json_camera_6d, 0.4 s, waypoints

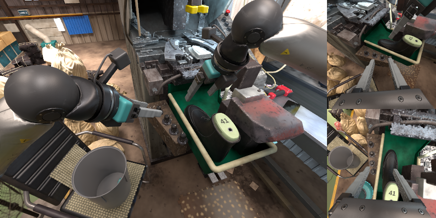R 112 -44 435, -16 40 90, 93 -24 27, 70. L -35 1 373, 48 8 87, 78 41 -47, 40. Camera 1346, 0 -74 -68
{"right": {"position": [0.112, -0.044, 0.435], "rotation": [-0.321, -0.885, 0.337, 0.934, -0.237, 0.268], "gripper": 0.070}, "left": {"position": [-0.035, 0.001, 0.373], "rotation": [0.396, -0.909, -0.132, 0.783, 0.409, -0.468], "gripper": 0.040}}

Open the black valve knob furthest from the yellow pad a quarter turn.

{"right": {"position": [0.166, -0.025, 0.433], "rotation": [-0.297, -0.890, 0.345, 0.944, -0.220, 0.246], "gripper": 0.070}, "left": {"position": [0.053, 0.074, 0.466], "rotation": [0.366, -0.921, 0.133, 0.893, 0.308, -0.328], "gripper": 0.031}}
